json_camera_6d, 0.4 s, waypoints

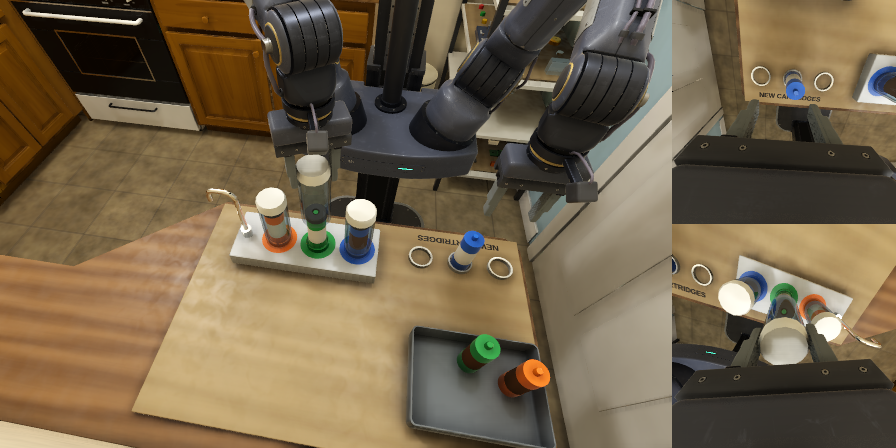R -37 -79 559, -1 58 81, -97 20 -15, 56. L 295 -23 566, -1 58 81, -99 -13 8, 64. Base. Camera 660, 1 -58 -81
{"right": {"position": [-0.037, -0.079, 0.559], "rotation": [0.255, 0.787, -0.562, -0.967, 0.203, -0.155], "gripper": 0.056}, "left": {"position": [0.295, -0.023, 0.566], "rotation": [-0.156, 0.801, -0.578, -0.988, -0.133, 0.082], "gripper": 0.064}, "base": [0.000, 0.000, 0.000]}

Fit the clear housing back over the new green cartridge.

{"right": {"position": [-0.037, -0.041, 0.612], "rotation": [0.255, 0.787, -0.562, -0.967, 0.203, -0.154], "gripper": 0.046}, "left": {"position": [0.295, -0.023, 0.566], "rotation": [-0.156, 0.801, -0.578, -0.988, -0.132, 0.083], "gripper": 0.064}, "base": [0.000, 0.000, 0.000]}
